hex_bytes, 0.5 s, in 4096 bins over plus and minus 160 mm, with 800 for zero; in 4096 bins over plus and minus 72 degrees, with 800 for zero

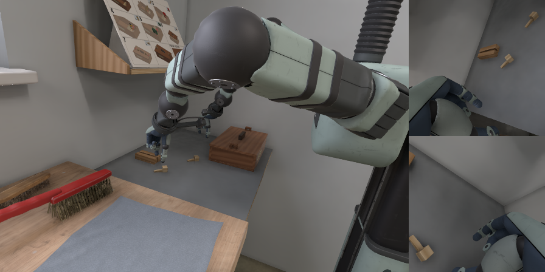R 28 326 988, 1 100 0, -55 1 83, 30, tips 13 10 105, 13 68 105, 5 37 62, -8 34 55. L -102 288 628, 0 100 1, 53 1 -85, 20, tips 13 -17 104, 13 -62 105, 5 -36 62, -8 -34 56. Base. Camera 1259, 3 32 95, 99 -10 0

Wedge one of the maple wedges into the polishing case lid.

90F82BB5D7F97F98B0B418008007FF8008037FF8008008008008008008068047FC800800800C13800800800800800800800800800800800800800800800
